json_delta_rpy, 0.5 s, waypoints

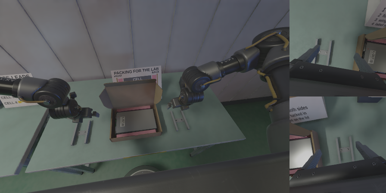R 468 -255 156, 37 -5 -93, 7 -99 8, 110. L 466 278 155, 38 5 -93, -5 -100 -8, 110. Camera 123 -9 704, 62 -8 -78, -13 -99 0

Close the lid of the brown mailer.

{"right": {"position": {"x": 99.2, "y": -4.5, "z": 53.2}, "rotation": {"roll": 9.4, "pitch": -17.7, "yaw": -4.2}}, "left": {"position": {"x": 98.4, "y": 4.7, "z": 53.8}, "rotation": {"roll": -8.9, "pitch": -17.7, "yaw": 4.0}}}
